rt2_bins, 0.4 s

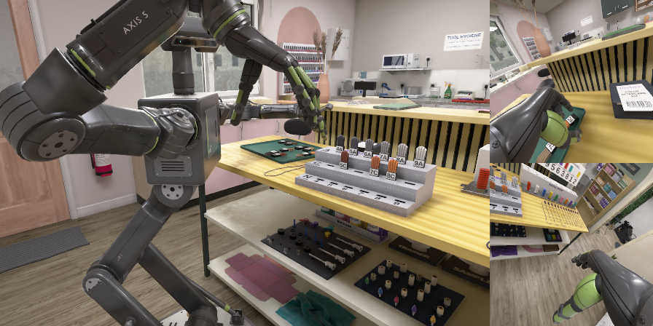R 289 -423 352, 0 0 -100, 100 0 0, 96, tips 15 -12 123, 21 106 124, 4 106 125, -13 107 122, -28 104 102. L 531 594 124, 42 22 -88, -17 -93 -32, 24, tips 14 -20 124, 15 -74 125, 7 -44 74, -10 -40 66, -22 -39 60. Base. Camera 297 -912 421, -10 95 -28, 99 10 -2

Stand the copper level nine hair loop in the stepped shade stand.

0 128 128 128 128 128 128 0 128 128 128 128 128 128 128 128 128 128 128 128 128 128 128 125 172 99 90 110 172 191 128 128 128 128 128 128 128 128 128 128 128 128 128 128 128 128 128 128
